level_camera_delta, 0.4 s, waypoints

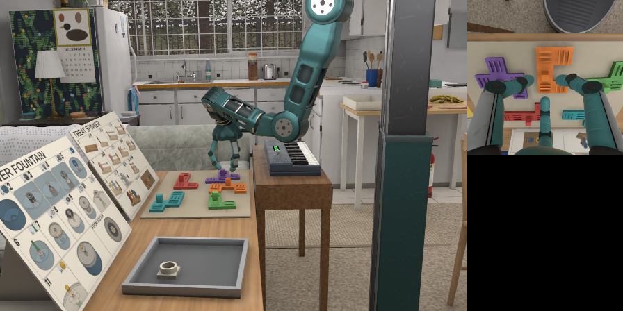R -28 375 1442, 0 100 0, -52 0 -85, 44, tips 0 -30 153, 26 15 153, -26 15 153. Base. Camera 1264, -1 23 97, 100 2 0

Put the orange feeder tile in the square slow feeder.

R502504500500500500499t500502500i498499500m502499500 B500500500
